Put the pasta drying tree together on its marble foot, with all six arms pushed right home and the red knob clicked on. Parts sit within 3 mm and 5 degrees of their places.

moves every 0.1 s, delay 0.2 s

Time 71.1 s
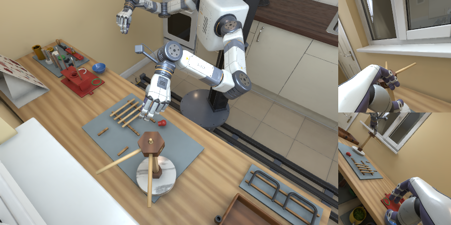C552 R434660540483587453480450416020t515529624i524564626m506564625r490540566l479539560e493670636 L480630355453583470492530595025t515474624i524434625m506434626r490460566l479461559e573641398

L490507514497518495500t500496499m500502499
L489508515497519495500t500493499i500502500m500503499r500499498l500500498
L489508515497519496500t500499500i500501500m500501500r501500500l500500501
L490509515497519496500t500497499i500502499m500502499r500500499l500500499
L490509515497519495500t500502501i500499500m500499501r500500502l500500501
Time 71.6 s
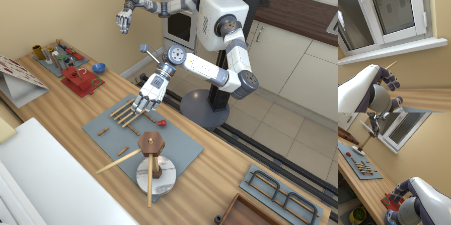C552 R434660540483587453480450416020t515529624i524564626m506564625r490540566l479539560e493670636 L475634362453586480524535591018t515470624i524436625m506437625r490460565l479461559e578639397

L490509515497519495500
L489510516497518496500m500498501r500500501
L489511516497518496500
L490512517497519496500
L490512517497519496500
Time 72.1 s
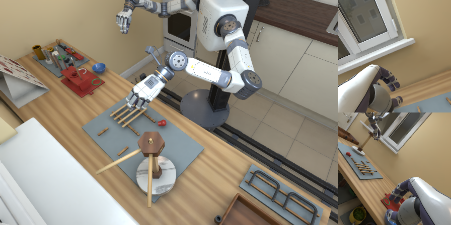C552 R434660540483587453480450416020t515529624i524564626m506564625r490540566l479539560e493670636 L469639371455589490556536575018t515470624i524436625m507437625r490460566l478461559e581639397

L490513518496519496500
L489513519496519496500
L489514519497519496500
L490515519497518496500
L490516520496518496500
